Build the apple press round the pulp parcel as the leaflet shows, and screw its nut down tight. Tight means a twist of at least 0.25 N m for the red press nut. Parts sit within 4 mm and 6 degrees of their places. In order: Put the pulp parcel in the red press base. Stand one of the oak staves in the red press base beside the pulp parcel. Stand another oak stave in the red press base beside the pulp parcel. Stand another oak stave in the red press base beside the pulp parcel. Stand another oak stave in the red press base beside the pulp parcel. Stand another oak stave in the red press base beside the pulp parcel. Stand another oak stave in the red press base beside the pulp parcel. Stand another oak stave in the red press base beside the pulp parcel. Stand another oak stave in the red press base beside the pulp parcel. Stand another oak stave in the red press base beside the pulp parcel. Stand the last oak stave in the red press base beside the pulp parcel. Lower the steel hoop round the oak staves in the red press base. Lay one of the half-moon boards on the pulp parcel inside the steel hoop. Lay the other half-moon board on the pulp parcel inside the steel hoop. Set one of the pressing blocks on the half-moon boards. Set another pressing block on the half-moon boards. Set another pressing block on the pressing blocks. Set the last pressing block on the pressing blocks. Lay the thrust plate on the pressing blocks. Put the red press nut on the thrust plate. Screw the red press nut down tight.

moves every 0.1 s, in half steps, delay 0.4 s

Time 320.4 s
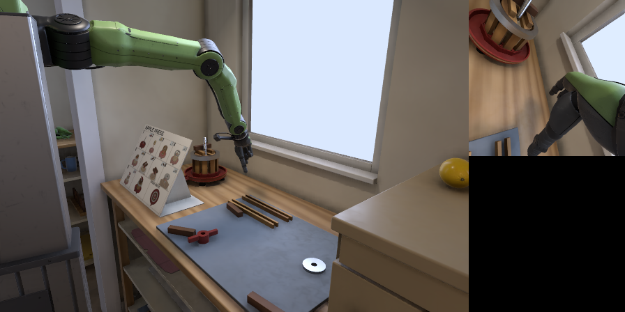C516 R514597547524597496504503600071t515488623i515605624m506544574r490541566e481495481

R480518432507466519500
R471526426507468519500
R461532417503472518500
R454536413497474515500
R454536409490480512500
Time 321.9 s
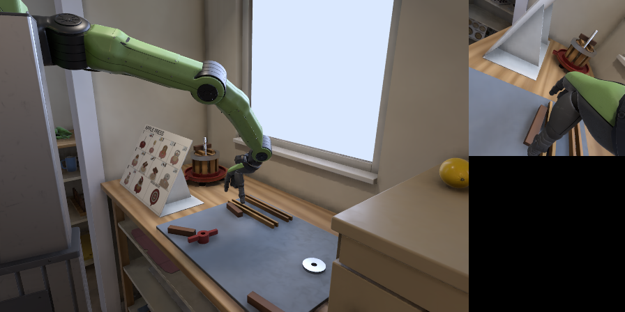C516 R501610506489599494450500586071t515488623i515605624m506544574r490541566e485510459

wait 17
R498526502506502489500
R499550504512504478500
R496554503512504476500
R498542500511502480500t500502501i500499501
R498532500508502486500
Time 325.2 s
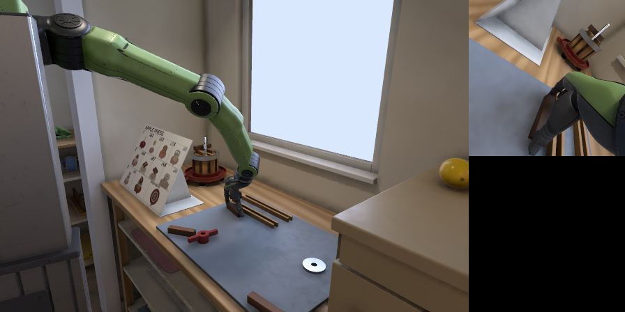C516 R501624506508600504452500588064t515492624i515599625m506544574r490541566e483518452

Ri501485502m500500497r500500497
Rm500500497r500500497
Ri500487502m500500497
Rm500500497r500500497
hold
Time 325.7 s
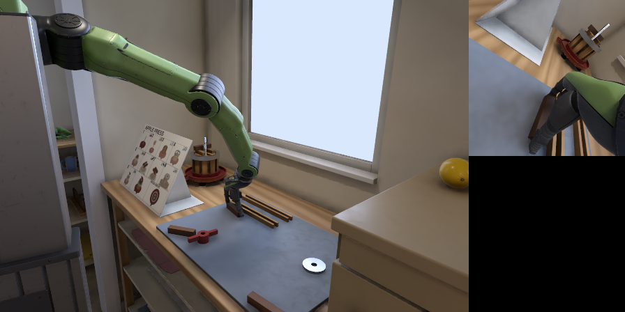C516 R501623506508600504452500588062t515494625i515597626m506544572r490541564e483518452

Rm500500497r500501497
hold
Rm500500497r500501498
R498500502
Rm500501498r500501499
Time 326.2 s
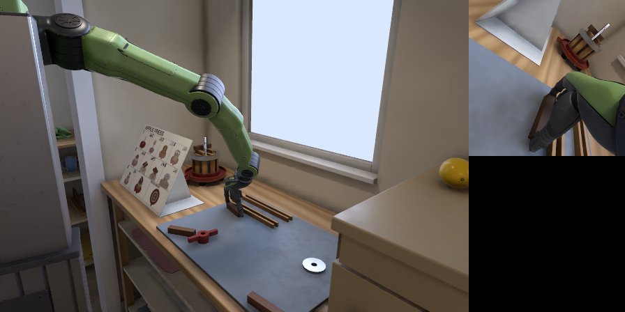C516 R501623506508600504452500588060t515495625i515597626m506544568r490541559e483518452

R500500500500500500500
R500500500
R500494500500498502500
R500484502496494503500
R502468502493490505500
R502454502492484512500
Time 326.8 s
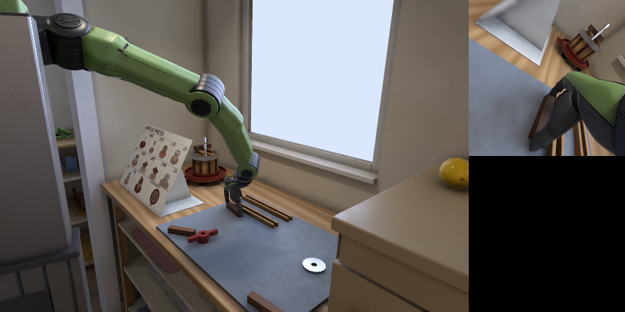C516 R501624507508600504452500588061t515495625i515597626m506545563r490542556e483518452

R502456502492486512500
R500476500
hold
hold
hold
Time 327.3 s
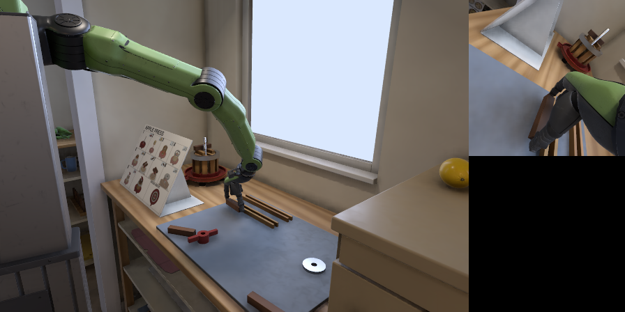C516 R502618507504600501446501584061t515495625i515597626m506545563r490543556e484513456

B500500497
B500500489
B500500483
B500500486
hold
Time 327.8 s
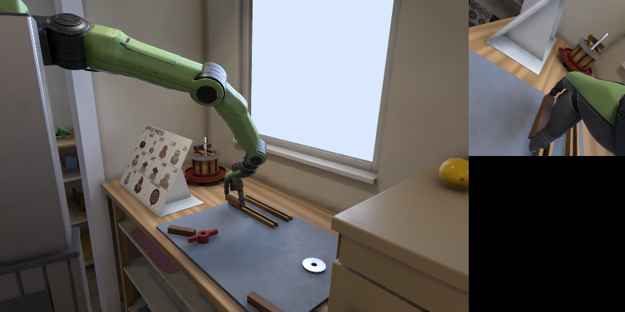C516 R502615507501600499444501583061t515495625i515597626m506545563r490543556e485511457

hold
hold
R505502544507510492500 B500500500
R512504583513520485500
R514500605517526482500
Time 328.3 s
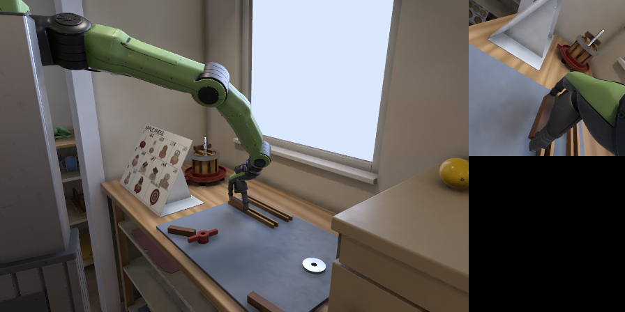C516 R505615502501600499447501585061t515495625i515597626m506545563r490543556e486511453

R514496605519528484500
R513492601519530484500
R510488596517532484500
R509484592517532486500
R507480589518532488500
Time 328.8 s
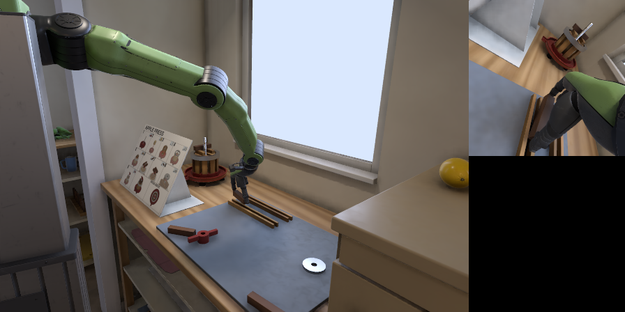C516 R508615519511599507459498591061t515495625i515597626m506545563r490543556e485513456

R503480581516534490500
R500478576516534490500
R497476572514534491500
R496474568515534493500
R494472567513536495500
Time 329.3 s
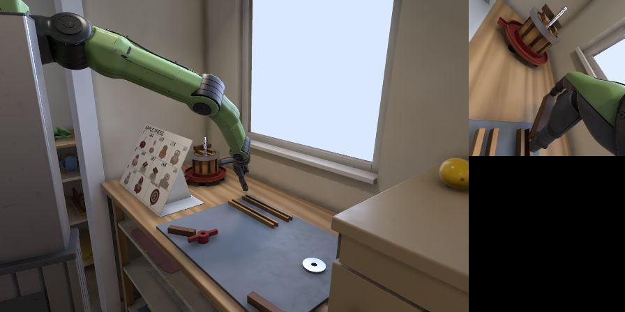C516 R510611543526595517486487598061t515495625i515597626m506545563r490543556e482518462

R491472563511536496500
R487470562509536496500
R482470561508536500500
R478470560507536503500
R471468557503536505500
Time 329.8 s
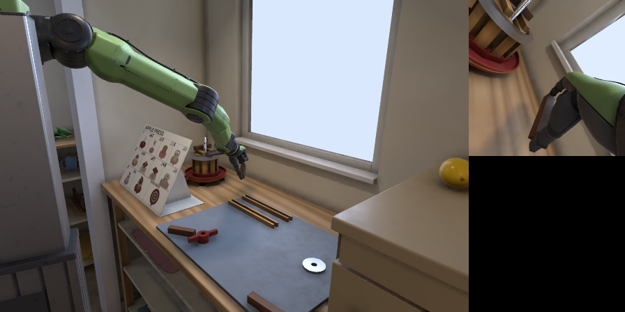C516 R510604560537591518516474595061t515495625i515597626m506545563r490543556e478525467

R463468555500536510500
R452466553499534513500
R443464551496532517500
R435460549494530520500
R428458544492528522500
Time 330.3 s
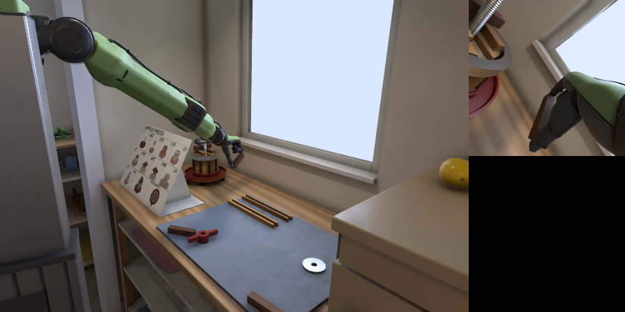C516 R503597575539591510546471584061t515495625i515597626m506545563r490543556e467534479

R423452541491526524500
R418448538489524527500
R421446531491520526500
R448464517495512515500
hold
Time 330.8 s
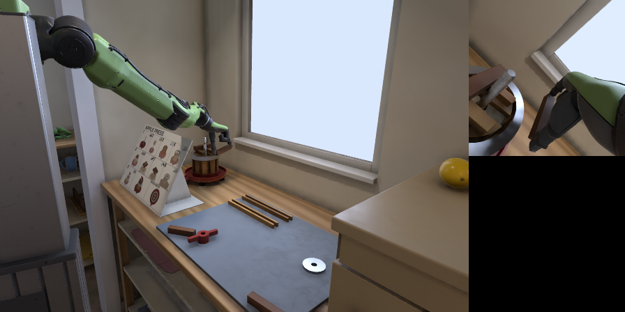C516 R486588587524597496571485568061t515495625i515597626m506545563r490543556e452535496

hold
R502500500
R498504502500500502500
R493520508501500504500
R490538510503498505500
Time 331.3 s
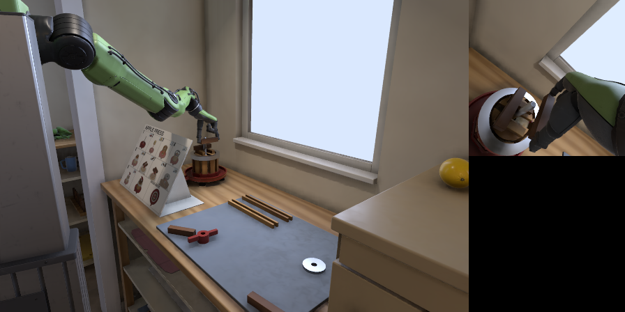C516 R473579592509599489580499560061t515495625i515597626m506545563r490543556e442530508

R490540510505498505500
R495534507505498503500
R499524504503500503500
R498520500
R496510501502500502500
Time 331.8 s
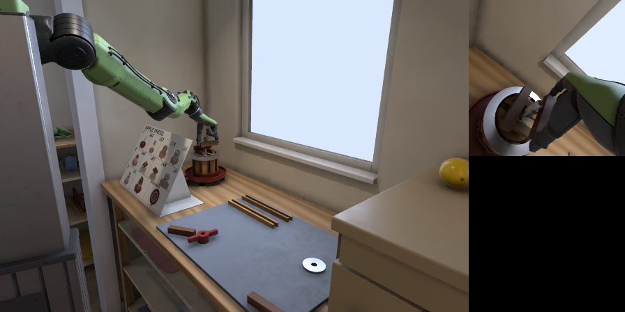C516 R471585594506599490580501560061t515495625i515597626m506545563r490543556e440530509

R498504500
hold
hold
Rt500506501i500493501
Rt500501500i499500500
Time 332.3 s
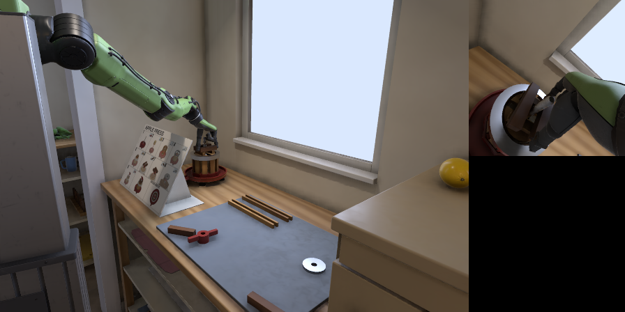C516 R471590595504600493580501561061t515495625i515597626m506545563r490543556e438530510

Rt500499500i500502500
Rt500498500i500503500
Rt500497499i501502499
hold
Ri500501500
Rt500499500i500503499
Ri500504499
Ri500503499
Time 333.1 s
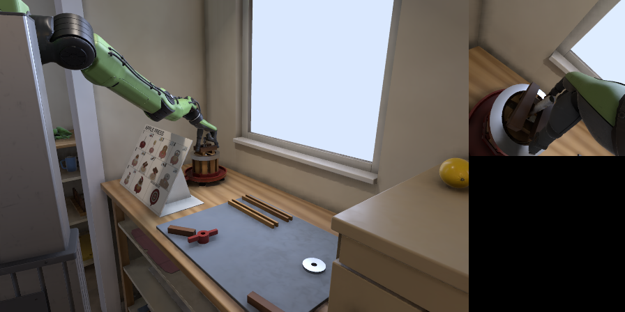C516 R471590595504600493580501561066t515492624i515601625m506545563r490543556e438531510

Rt500501500i500502499
hold
hold
Ri500501500m500500501
Ri500502500m500499505r500499504
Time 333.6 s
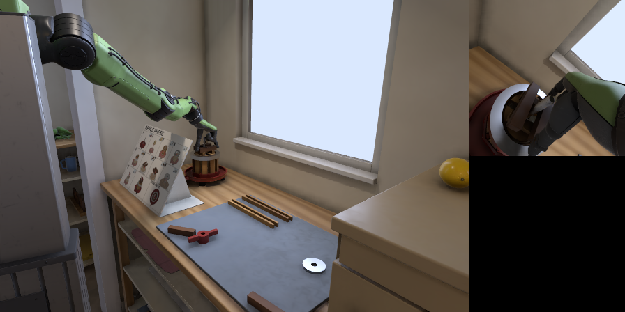C516 R471590595504600493580501561069t515489624i515601625m506545563r490543556e438531510

Rt500499500m500498507r500498506
Ri500501500m500499507r500498507
Rm500500506r500499505
Rr500500504
Rr500500502
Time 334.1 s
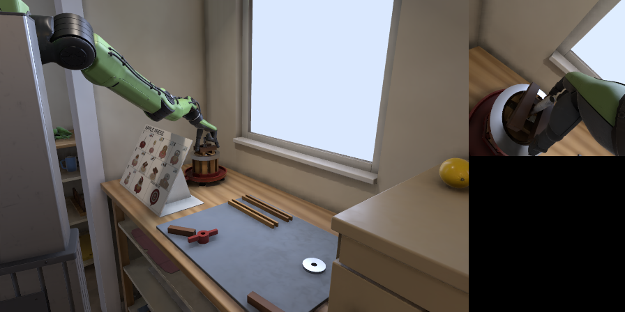C516 R471590595504600493580501561068t515490624i515604624m506544566r490542558e438531510

Rm500500501
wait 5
R500494500
R500480500498500498500
R500462500
R498448500497502497500
R500452500
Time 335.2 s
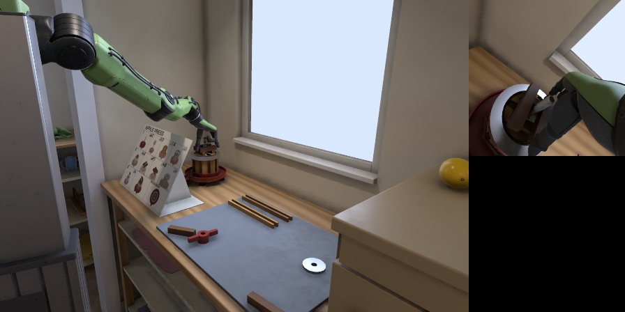C516 R471590595504600493580501561069t515489624i515604624m506543574r490540566e438531510

R500474500
hold
hold
hold
hold
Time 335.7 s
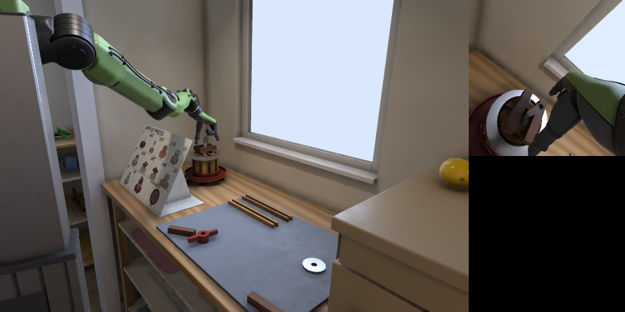C516 R471581595506599491580501560069t515489624i515604624m506543574r490540566e440529510

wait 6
B500500496
B500500485
B500500469
R505500497 B500500453
R505498497500502500500 B500500441
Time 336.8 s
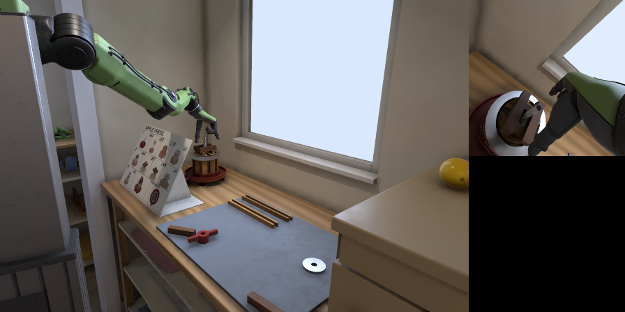C516 R471580595506599491580501560069t515489624i515604624m506543574r490540566e440529510

R503498497 B500500432
R502498499 B500500427
R500500500 B500500425
B500500427
B500500433
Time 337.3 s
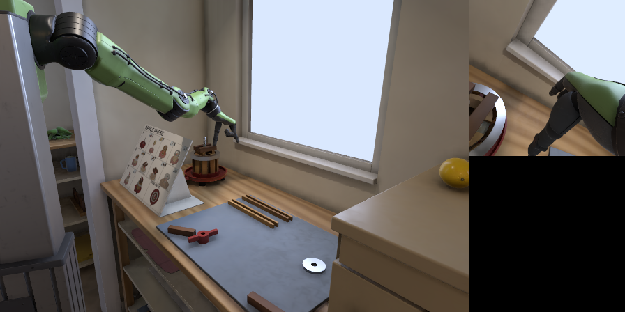C516 R497580578504599490588501547069t515489624i515604624m506543574r490540566e452529501

B500500442
B500500454
R497498502 B500500468
B500500484
R495500504500498500500
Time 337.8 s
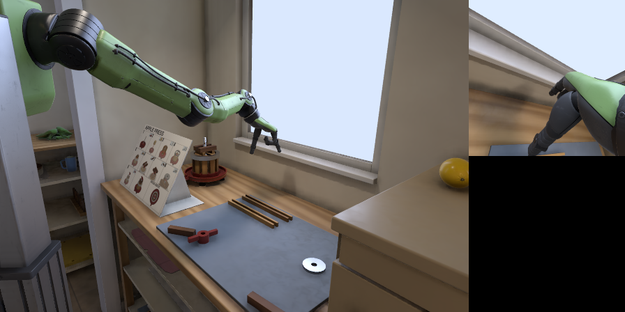C516 R536580541502599489597501522069t515489624i515604624m506543574r490540566e472529478

hold
hold
hold
hold
R500500500
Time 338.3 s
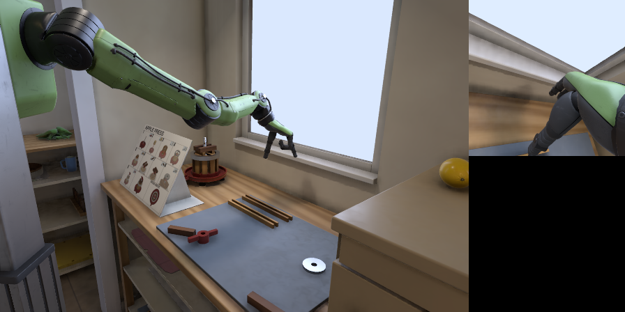C516 R545580528501599489599501515069t515489624i515604624m506543574r490540566e478529468

hold
R493502495499498496500t500508501i500491501
R475512476497492487500t500514501i500485501
R456520456496486477500t500513500i500486500
R434526446496480477500t500510500i500488500
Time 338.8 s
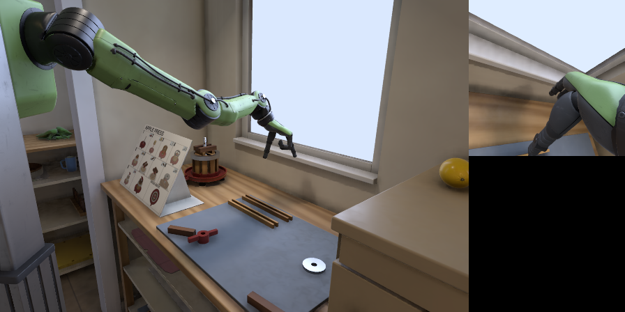C516 R545580528501599489599501516069t515489624i515604624m506543574r490540566e478529468

R419526440497476481500t500511500i500488500
R412528438498474486500t500514500i500487500
R412528441498472488500i500488500
R412528441498468494500t500510500i500495500
R412530441496466498500t500499500i500499500
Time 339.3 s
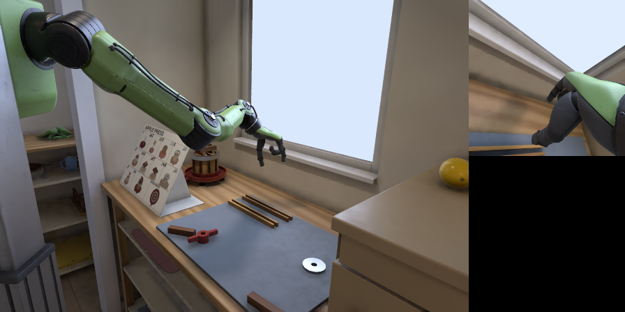C516 R535584519517598488595487527044t515505624i515585625m506543574r490540566e479539451

R413530442494466502500t500502499i500495499m500500499
R416530443493464504500t500501500i500498500m500500501
R418532446492464506500t500503500i500498500m500500501
R420534447492464509500t500508499i501494499m500500499r500500499
R420534447495466512500t500501500i500499500m500501500r500500501
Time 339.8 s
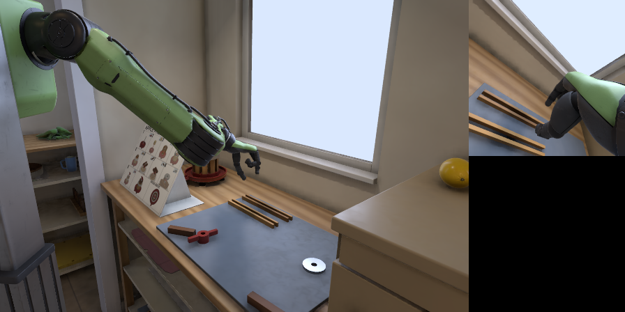C516 R513590503527596493583480552026t515518625i515574625m506543574r490540566e482541421

R420534447494466515500t500505499i500495499m500500499r500500499
R420536444494468518500t499499501i499503501m500500501r500500501
R421536443494468518500
R424536441495468519500t500498501
R425534438496470524500t500499500
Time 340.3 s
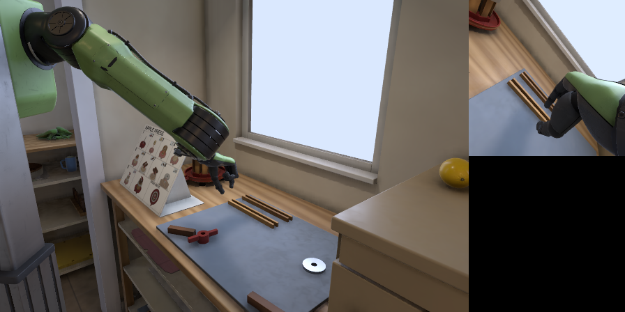C516 R493598489522597495564489576018t515523624i516569625m506544573r490540566e485532404

R428530435498472525500
R431526435498474525500
R453516456498482517500
hold
hold
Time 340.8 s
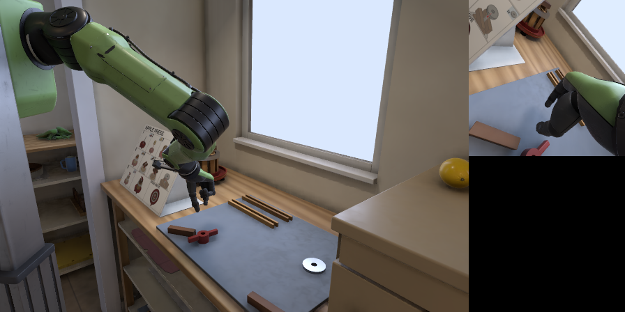C516 R473607474507600495540502591020t515522625i515571626m506543574r490540566e485525393

hold
R503526497504500502500
R503552495508500504500
R502556496507502502500
R500542500504502499500t500502500i500498500
